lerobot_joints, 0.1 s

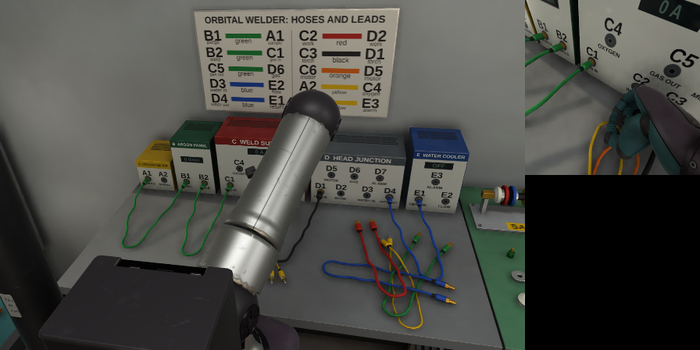R joints 19 64 22 80 55 17 -69, 674 81 6, -9 39 -92, 98 22 0, 0, tips 18 38 107, 19 51 109, 6 43 74, -10 40 66, -21 39 59. Torso joints 686. Base. Camera -317 -161 761, 83 19 -53, 19 -98 -5
{"j1.pos": 18.7, "j2.pos": 64.2, "j3.pos": 22.3, "j4.pos": 80.4, "j5.pos": 54.9, "j6.pos": 16.7, "j7.pos": -68.6, "grip.pos": 0, "thumb_x.pos": 17.8, "thumb_y.pos": 37.9, "thumb_z.pos": 107.5, "index_x.pos": 19.0, "index_y.pos": 51.3, "index_z.pos": 108.6, "middle_x.pos": 6.4, "middle_y.pos": 43.1, "middle_z.pos": 73.7, "ring_x.pos": -10.0, "ring_y.pos": 40.4, "ring_z.pos": 66.0, "little_x.pos": -20.9, "little_y.pos": 39.2, "little_z.pos": 59.5, "t1.pos": 686.1, "forward.pos": 0.0, "left.pos": 0.0, "turn_left.pos": 0.0}

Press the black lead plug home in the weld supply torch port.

{"j1.pos": 17.6, "j2.pos": 60.3, "j3.pos": 20.3, "j4.pos": 81.5, "j5.pos": 54.2, "j6.pos": 19.3, "j7.pos": -64.7, "grip.pos": 0, "thumb_x.pos": 18.3, "thumb_y.pos": 46.5, "thumb_z.pos": 102.3, "index_x.pos": 20.7, "index_y.pos": 43.4, "index_z.pos": 103.5, "middle_x.pos": 6.3, "middle_y.pos": 43.1, "middle_z.pos": 71.3, "ring_x.pos": -10.0, "ring_y.pos": 40.4, "ring_z.pos": 63.4, "little_x.pos": -20.8, "little_y.pos": 39.2, "little_z.pos": 57.5, "t1.pos": 686.2, "forward.pos": 0.0, "left.pos": 0.0, "turn_left.pos": 0.0}
